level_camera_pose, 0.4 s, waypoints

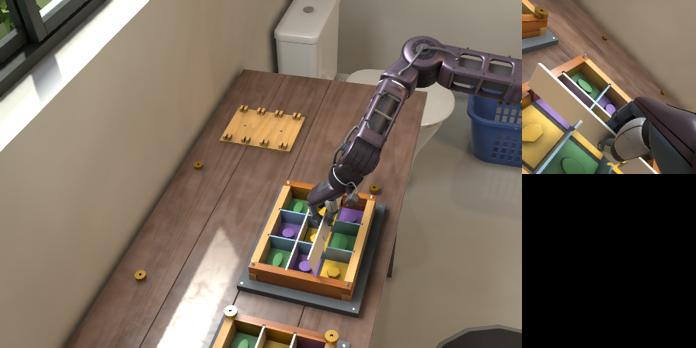R 77 979 914, 17 98 -6, -94 18 30, 0, tips 13 35 104, 20 45 105, 5 45 106, -8 36 47, -18 35 43. Base. Camera 1076, -5 67 74, 100 7 0
R519745478517598494406518530000t500500500i500500500m500500500r500500500l500500500 B500500500

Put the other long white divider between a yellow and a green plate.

R519747479517598495406518529000t506538474i496480489m498478485r500499500
